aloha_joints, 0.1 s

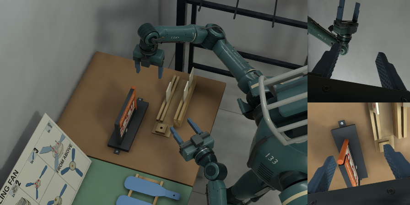R joints 107 71 -80 87 -85 115 138, 425 -453 1050, 0 1 -100, -86 51 0, 79. L joints 71 23 -68 127 -151 34 -130, 371 -143 1106, 32 -95 0, 95 32 -1, 60. Torso joints 314. Base. Camera 648 827 2571, -11 -59 -80, -98 20 -1
[1.240, 0.408, -1.195, 2.211, -2.641, 0.599, -2.267, 0.55, 1.864, 1.246, -1.400, 1.520, -1.479, 2.016, 2.407, 0.72, 0.314, 0.000, 0.000, 0.000]

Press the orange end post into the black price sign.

done
